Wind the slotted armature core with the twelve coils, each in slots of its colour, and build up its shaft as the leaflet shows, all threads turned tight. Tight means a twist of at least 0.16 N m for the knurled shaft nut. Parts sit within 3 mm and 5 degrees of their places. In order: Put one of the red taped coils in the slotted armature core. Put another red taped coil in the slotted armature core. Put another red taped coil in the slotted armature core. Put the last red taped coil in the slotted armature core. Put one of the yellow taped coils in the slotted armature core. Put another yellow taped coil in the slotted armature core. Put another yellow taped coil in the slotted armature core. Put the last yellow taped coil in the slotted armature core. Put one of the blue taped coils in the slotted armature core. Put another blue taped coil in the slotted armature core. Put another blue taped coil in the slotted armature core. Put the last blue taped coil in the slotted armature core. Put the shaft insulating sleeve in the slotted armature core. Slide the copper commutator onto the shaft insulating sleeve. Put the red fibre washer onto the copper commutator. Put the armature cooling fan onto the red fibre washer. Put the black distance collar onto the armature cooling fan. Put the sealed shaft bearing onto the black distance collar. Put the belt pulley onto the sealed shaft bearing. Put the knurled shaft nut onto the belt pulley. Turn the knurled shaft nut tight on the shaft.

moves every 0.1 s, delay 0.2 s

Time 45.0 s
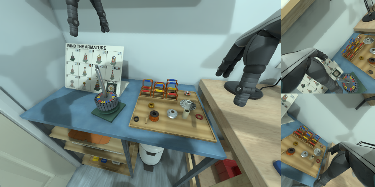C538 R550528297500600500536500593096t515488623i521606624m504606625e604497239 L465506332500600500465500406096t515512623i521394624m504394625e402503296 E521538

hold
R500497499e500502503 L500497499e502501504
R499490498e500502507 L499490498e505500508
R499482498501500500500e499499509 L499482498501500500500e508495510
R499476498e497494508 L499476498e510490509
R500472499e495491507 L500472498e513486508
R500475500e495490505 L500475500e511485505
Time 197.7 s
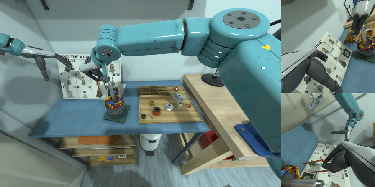C542 R450562342494591541402487513000t515538624i516553626m507545563e548514311 L399560354515599498443507418096t515512623i521394624m504394625e393535272 E488542

R505506495
hold
hold
R500500500
hold
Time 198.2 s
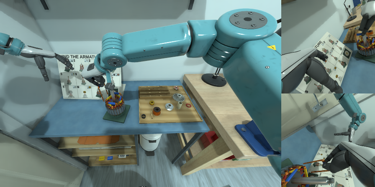C542 R452565338493591540402487512000t515538624i516553626m507545563e551514311 L399560354515599498443507418096t515512623i521394624m504394625e393535272 E488542

hold
R501502499500498500500
R502503499501497501500
R502505499
R501508500
R500510500
R500512500
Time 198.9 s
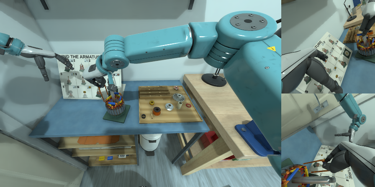C542 R453566337491591541401486509000t515538624i516553626m507545563e553515312 L399560354515599498444507418096t515512623i521394624m504394625e393535272 E488542

R501511500
R502508500
R503506500
R504505500
R503504500
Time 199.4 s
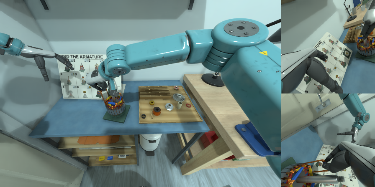C542 R453572337491591541401486509000t515538624i516553626m507545563e553518313 L399560354515599498444507418096t515512623i521394624m504394625e393535272 E488542

R501504500
R500505499
R500506499
R500504500
R500502500
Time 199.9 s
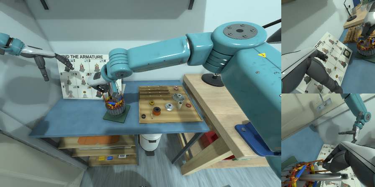C542 R455574337491591541401486509000t515538624i516553626m507545563e554520314 L399560354515599498444507418096t515512623i521394624m504394625e393535272 E488542

hold
hold
hold
R500504500
R500509500e499501500
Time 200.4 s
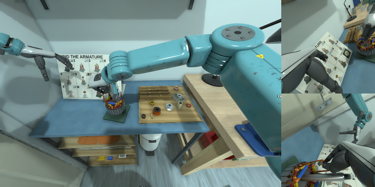C542 R455575337491591541401486509000t515538624i516553626m507545563e554520314 L399560354515599498444507418096t515512623i521394624m504394625e393535272 E488542

R500516500
R500520500
R500523500
R500519500
R500512500
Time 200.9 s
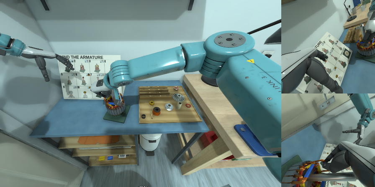C542 R454583338491591541401486509000t515538624i516553626m507545563e553524315 L399560355515599498444507418096t515512623i521394624m504394625e393535272 E488542

R500507500
hold
hold
hold
Rt501506498i501494498
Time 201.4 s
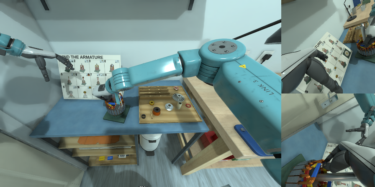C542 R454588338491591541401486509000t515538624i516553626m507545563e553528316 L399560355515599498443507418096t515512623i521394624m504394625e393535272 E488542

Rt500502499i500498499
Rt500499500i500501500
Rt500499500i500501500
Rt500498500i500502500
Rt500497500i500502500
Rt500495500i499507500m500500502
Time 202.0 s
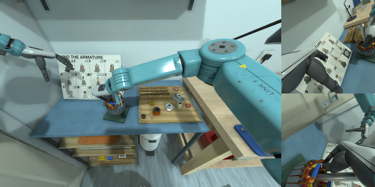C542 R454588338491591541401486509000t515536624i516554626m507545563e553528316 L399560355515599498444507418096t515512623i521394624m504394625e393535272 E488542

Rm500501504
Rt500498500m500499506
Rt500501500m500497506
Rm499498506
R500499500m499500505
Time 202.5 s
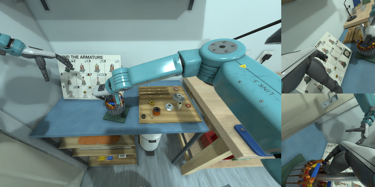C542 R454588338491591541401486509006t515531624i516561626m507545567e553528316 L399560355515599498444507418096t515512623i521394624m504394625e393535272 E488542

R500497500m500500502
R501493499m500501502
R502490496m500500501
R506488491
R510487486499501500500
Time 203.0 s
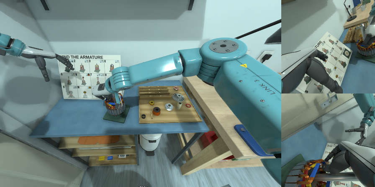C542 R455587338491591541401486509004t515533624i515561626m506543573e553527315 L399560355515599498444507418096t515512623i521394624m504394625e393535272 E488542

R519489484497502500500e517488498
R528493485495504500500t500497500i500502499
R540499492493506500500t500492500i499507499
R548503500490508500500t500490500i499510499
R556507507488511500500i500509500e550501492
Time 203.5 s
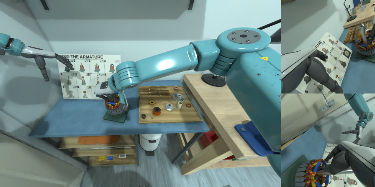C542 R463581331492592538402486513005t515533624i515561626m506543574e561522315 L399560354515599498443506418096t515512623i521394624m504394625e393535272 E488542

R560510513486513501500e551503488
R562511516486513501500
R562511516486513502500
R562510515486513503500
R563511515486513504500e547512473
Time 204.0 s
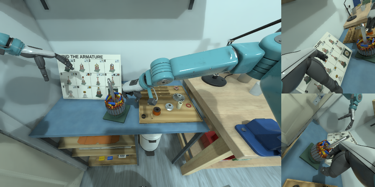C542 R492584334496598518407490535020t515523624i516571625m506543574e588524310 L399560354515599498444507418096t515512623i521394624m504394625e393535272 E488542

R563511516486514504500
R563511516487514505500
R563512515487514506500
R563511515487514507500
R562512515488513507500
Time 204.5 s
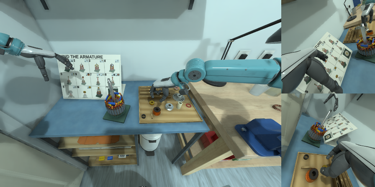C542 R525590341489599495419494558020t515523624i516572625m506543574e612532295 L399560354515599498444507418096t515512623i521394624m504394625e393535272 E488542

R558513514490513507500e518510476
R548514511492511506500
R537513508494508504500
R522511505496505502500
R510508503498503501500
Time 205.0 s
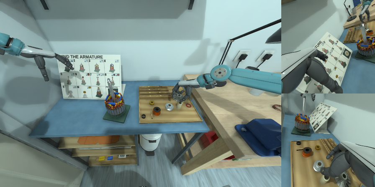C542 R555596348473594480435498576020t515523624i516572625m506543574e624539282 L399560354515599498443507418096t515512623i521394624m504394625e393535272 E488542

R503505501
R501502500
R501501500
hold
hold
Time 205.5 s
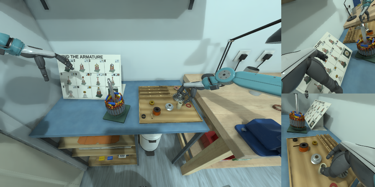C542 R561600350470593478439500580020t515523624i516572625m506543574e625541281 L399560354515599498444507418096t515512623i521394624m504394625e393535272 E488542

hold
R499502500
R499505500
R499509500
R500512500
R499513500
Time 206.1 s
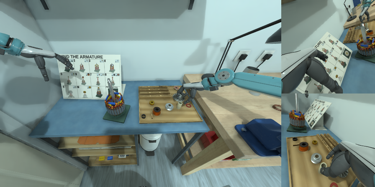C542 R561601350470593478439500580020t515523624i516572625m506543574e625541281 L399560354515599498444507418096t515512623i521394624m504394625e393535272 E488542

R499513500t501503500i500499500
R499510500t501505500i500496500
R500507500499500500500
Rt500504500
R500501500t500503500i500496500
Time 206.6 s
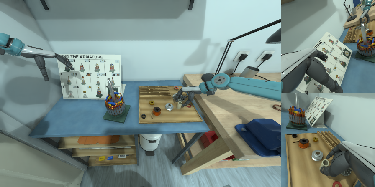C542 R561608350470593477439500579016t515526624i516570625m506543574e624543282 L399560354515599498443506418096t515512623i521394624m504394625e393535272 E488542

Rt500503500
Rt500503500i500496500
R500501500t500499500i499500500
Rt500503499i500497499
Rt500507498i501493498m500500497
Rt500510497i501491497
R500498500m500500497
